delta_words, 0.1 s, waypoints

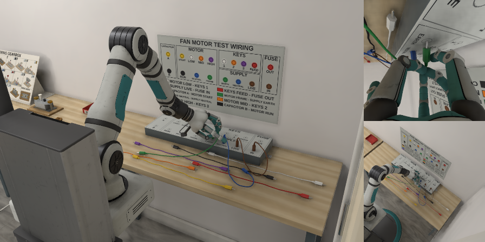R 126 720 1266, 80 59 10, 47 -73 50, 0, tips 0 -6 133, 29 -9 147, 5 4 135, -6 5 134, -109 -36 131. Base. Camera 814, -2 46 89, 100 5 0

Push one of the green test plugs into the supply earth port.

R up 1 tipaway 0 open 7t500518483i501500500m488486484r513486484l498500498 B500500500
